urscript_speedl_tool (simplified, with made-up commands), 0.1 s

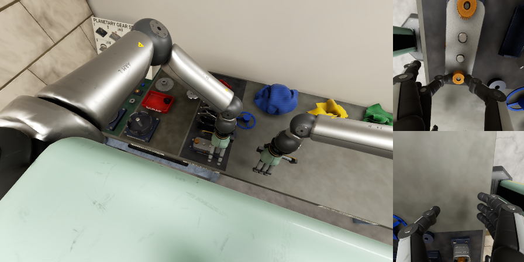R 304 703 209, 0 100 0, -32 0 -95, 73, tips 0 -46 145, 23 45 147, 0 45 147, -23 45 147. L 106 707 283, 1 100 0, 30 0 95, 18, tips 0 19 144, 23 -78 145, 0 -17 146, -23 -83 143. Base. Head 19 62. Camera 1637, 0 88 47, 100 0 0

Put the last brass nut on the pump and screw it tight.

right: speedl(in_tool([0.000, 0.000, 0.000, 0.00, 0.00, 0.00]), a=5)
right: rq_move(105)
right: set_thumb([0.000, 0.000, 0.000])
right: set_index([0.000, 0.000, 0.000])
right: set_middle([0.000, 0.000, 0.000])
right: set_ring([0.000, 0.000, 0.000])
left: speedl(in_tool([0.004, -0.001, 0.000, 0.00, 0.02, 1.38]), a=5)
left: rq_move(248)
left: set_thumb([0.000, 0.000, 0.000])
left: set_index([0.000, 0.000, 0.000])
left: set_middle([0.000, 0.000, 0.000])
left: set_ring([0.000, 0.000, 0.000])
set_base([0.000, 0.000, 0.00])
set_head([0.00, 0.00])
